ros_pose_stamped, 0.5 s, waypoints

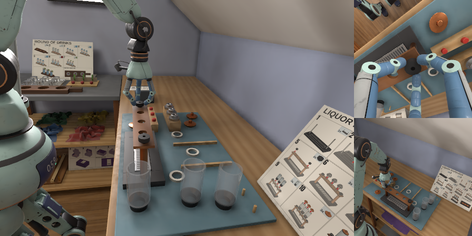R 362 124 172, 0 0 -100, 89 46 0, 29, tips 0 -23 146, 22 4 145, -15 18 145. Base. Camera 328 -634 449, 21 89 -41, 98 -20 7
pose: {position: {x: 0.3620, y: 0.1244, z: 0.1717}, orientation: {x: -0.519, y: -0.855, z: 0.002, w: 0.001}}
gripper: {position: 0.0295}
thumb: {thumb_x: 0.0000, thumb_y: -0.0227, thumb_z: 0.1456}
index: {index_x: 0.0218, index_y: 0.0040, index_z: 0.1450}
middle: {middle_x: -0.0154, middle_y: 0.0175, middle_z: 0.1451}
base: {forward: 0.0000, left: 0.0000, turn_left: 0.000}

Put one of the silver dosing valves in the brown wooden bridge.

pose: {position: {x: 0.4048, y: 0.1468, z: 0.2030}, orientation: {x: -0.564, y: -0.826, z: 0.001, w: -0.001}}
gripper: {position: 0.0622}
thumb: {thumb_x: 0.0000, thumb_y: -0.0391, thumb_z: 0.1470}
index: {index_x: 0.0345, index_y: 0.0185, index_z: 0.1462}
middle: {middle_x: -0.0336, middle_y: 0.0197, middle_z: 0.1467}
base: {forward: -0.0001, left: 0.0000, turn_left: 0.000}
